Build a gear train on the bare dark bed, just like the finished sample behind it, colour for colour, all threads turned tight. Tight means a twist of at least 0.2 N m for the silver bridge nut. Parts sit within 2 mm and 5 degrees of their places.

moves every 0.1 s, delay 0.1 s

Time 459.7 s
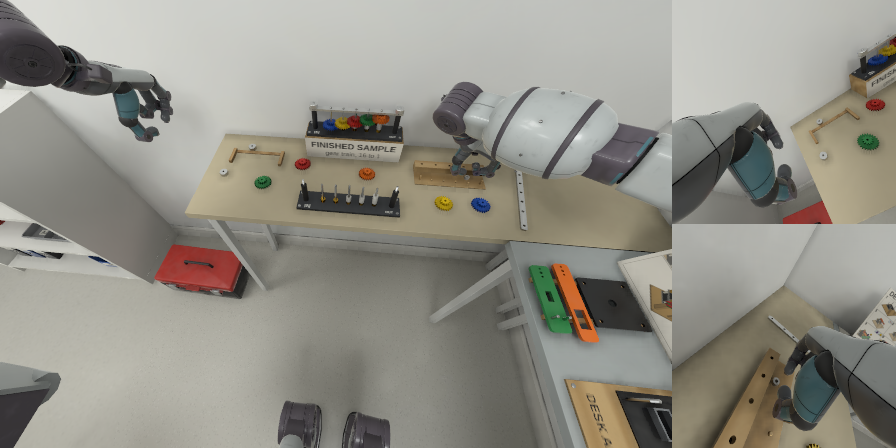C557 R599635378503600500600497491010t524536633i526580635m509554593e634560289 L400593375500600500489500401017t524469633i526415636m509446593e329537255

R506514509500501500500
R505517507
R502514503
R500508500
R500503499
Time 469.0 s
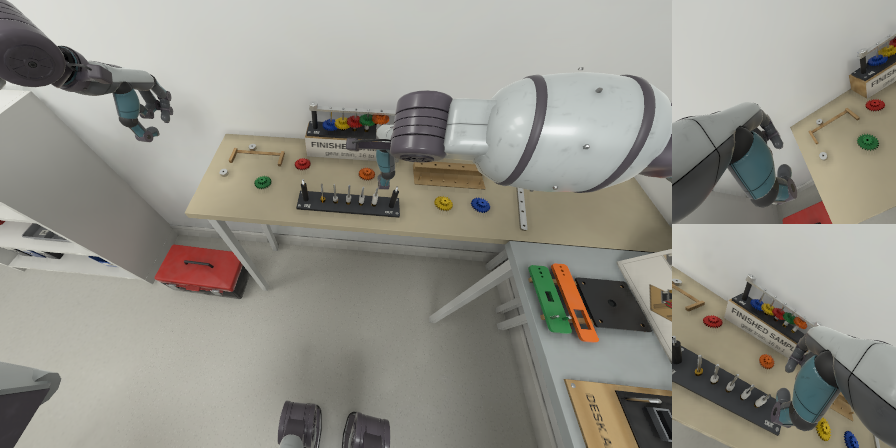C557 R537613357500600504510496599017t524532633i525585635m509554592e639544286 L400593374500600500489500401017t524469633i526415636m509446593e329536254

R553516498e533503459
R553516498e531502458
R553518497e528502458
R553515497e525500458
R553515497501500500500e523500458
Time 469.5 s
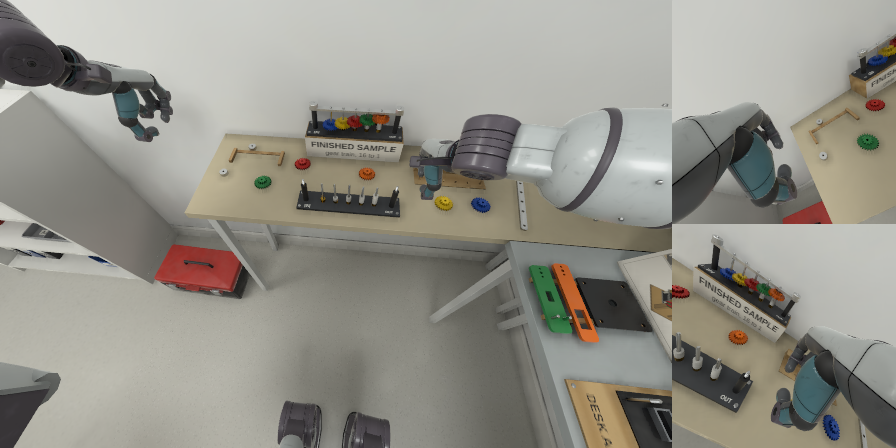C557 R561621356500600503510496599017t524532633i525585635m509554592e654545265 L400593375500600500489500401017t524469633i526415636m509446593e329537254

R552516497e520501460
R552516498e517500462
R553516498e515499463
R553516498e513499465
R552516497e511501467
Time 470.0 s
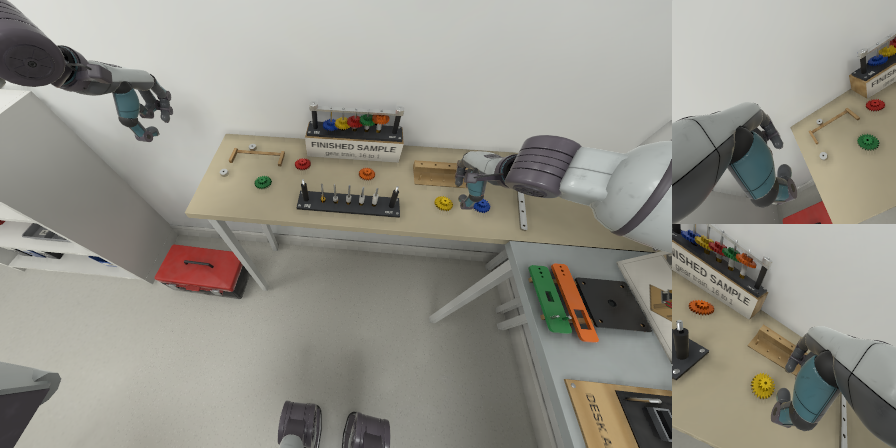C557 R591630355500600504510496599017t524532633i525585635m509554592e663544245 L400593375500600500489500401017t524469633i526415636m509446593e329537254

R548514498e509498472
R540512498
R531509499
R518505499
hold
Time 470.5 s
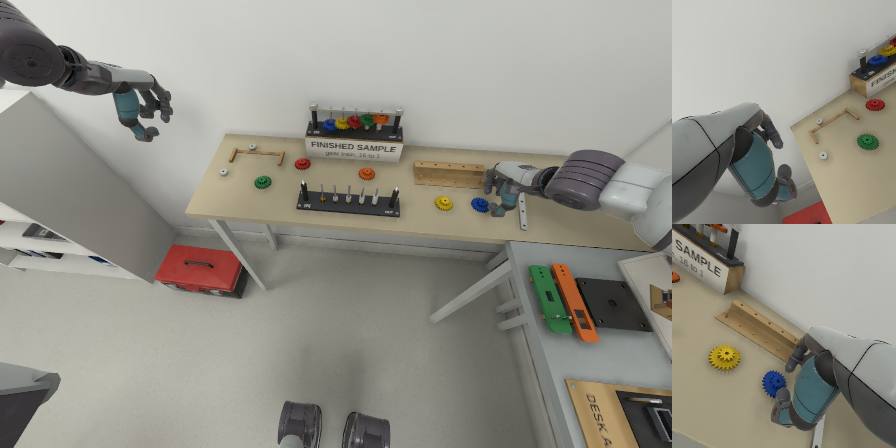C557 R607635354500600504510496599017t524532633i525585635m509554592e666544234 L400593375500600500489500401017t524469633i526415636m509446593e329537254

R500500500
hold
R498501501500499499500
R494506504500494499500
R489511507500489500500
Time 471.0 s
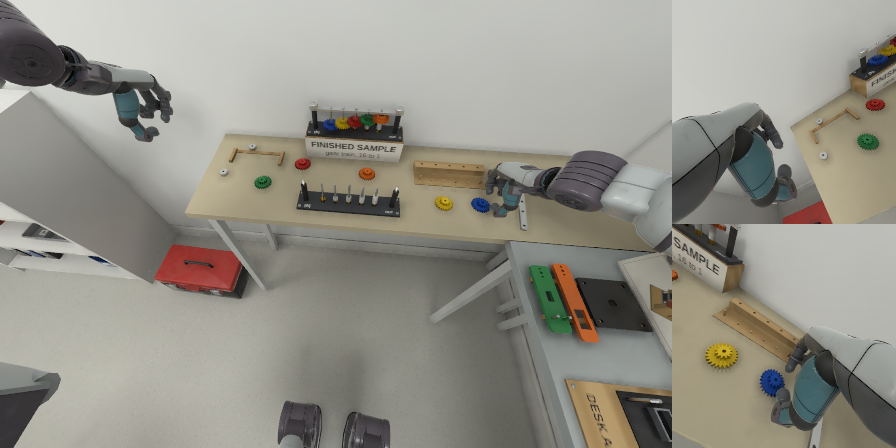C557 R605636355501600504504496600017t524532633i525585635m509554592e666544235 L400593375500600500489500401017t524469633i526415636m509446593e329537255

R491514505500491500500
R496514502
R499509500
hold
hold
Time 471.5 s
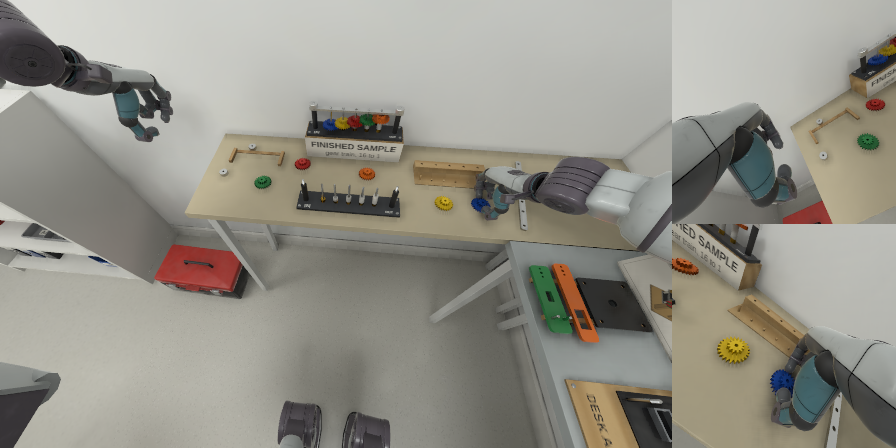C557 R604641356501600504499496600017t524532633i525585635m509554592e665546238 L400593375500600500489500401017t524469633i526415636m509446593e329537255

hold
Rt500501500i500498500
Rt500504500i501495500
hold
Rt500504500i501495500
Ri500495500
Rt500499499i500499499
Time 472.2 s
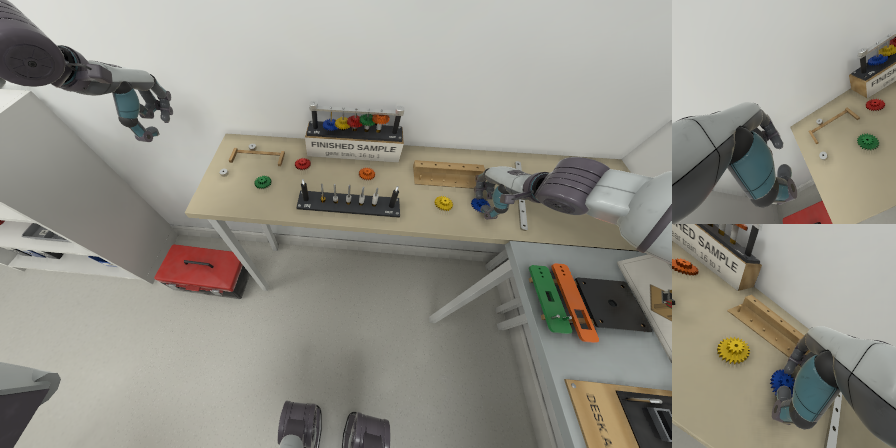C557 R604641356500600504499496600011t524536633i526580635m509554592e665546238 L400593375500600500489500401017t524469633i526415636m509446593e329537254

Rt500503498i500495498m500500498
Rt501508496i502492496m500499496
Rt501509496i502491496
R500496500t501510497i502490496m500500496
R500490500t501510497m500500496
